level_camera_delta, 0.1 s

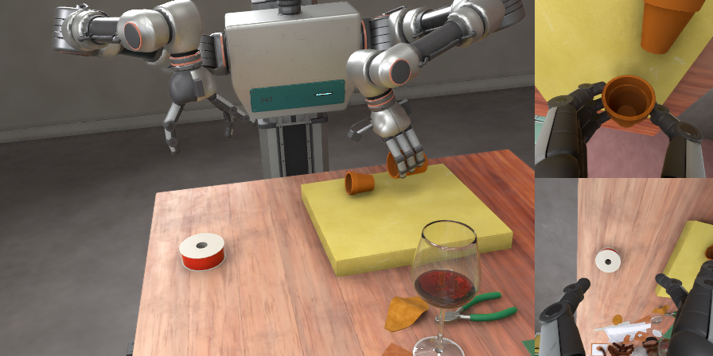R -168 445 1078, 7 100 -4, 91 -5 41, 96, tips 0 -60 145, 23 103 129, 0 54 146, -23 103 129. L 258 573 1163, 33 94 1, -22 7 97, 52, tips 0 40 145, 23 -32 147, 0 -29 147, -23 -23 146. Camera 687, -4 45 89, 100 8 0

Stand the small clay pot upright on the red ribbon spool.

R544504514497482496485t500506500i500500500m500489500r500500500 L505494486493497517486t500480496i500513498m500512497r500510497
